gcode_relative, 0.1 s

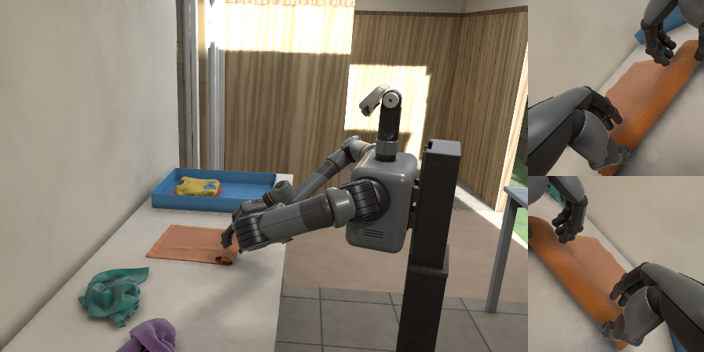R 591 -172 849, 32 7 -95, 82 47 31, 35, tips 17 21 124, 26 73 125, 6 72 125, -15 73 121. L 548 -5 848, 31 8 -95, -95 6 -31, 36, tips 16 -21 124, 26 -73 125, 6 -73 125, -15 -73 121. Base. Camera -96 1387 1605, 34 -89 -30, -93 -37 3

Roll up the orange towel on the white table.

T1 G91 G1 X-0.1 Y0.1 Z-4.8 A0.1 B-1.1 C0.2 S35.7
T2 G91 G1 X-1.3 Y0.4 Z-4.9 A0.1 B-0.9 C-0.1 S34.9
